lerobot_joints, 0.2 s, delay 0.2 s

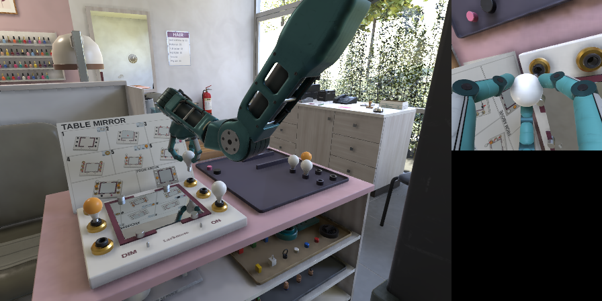R joints -17 29 81 -46 -76 -121, 622 47 139, 25 -15 -96, -69 67 -28, 37, tips 0 -27 151, 23 13 152, -23 13 152. Torso joints 790. Base. Camera -177 359 427, 82 -48 -30, -51 -86 -2
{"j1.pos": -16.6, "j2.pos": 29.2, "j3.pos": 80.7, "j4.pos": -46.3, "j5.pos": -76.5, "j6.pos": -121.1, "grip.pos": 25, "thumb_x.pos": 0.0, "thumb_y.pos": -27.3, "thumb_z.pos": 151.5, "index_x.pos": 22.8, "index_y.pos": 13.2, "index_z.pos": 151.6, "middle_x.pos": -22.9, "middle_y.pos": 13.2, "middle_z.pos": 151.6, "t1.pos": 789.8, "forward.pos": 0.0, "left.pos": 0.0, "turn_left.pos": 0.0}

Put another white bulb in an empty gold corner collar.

{"j1.pos": -16.5, "j2.pos": 28.9, "j3.pos": 79.3, "j4.pos": -46.5, "j5.pos": -75.2, "j6.pos": -119.9, "grip.pos": 15, "thumb_x.pos": 0.0, "thumb_y.pos": -15.9, "thumb_z.pos": 147.0, "index_x.pos": 8.8, "index_y.pos": 4.1, "index_z.pos": 145.5, "middle_x.pos": -8.9, "middle_y.pos": 3.2, "middle_z.pos": 145.5, "t1.pos": 789.8, "forward.pos": 0.0, "left.pos": 0.0, "turn_left.pos": 0.0}
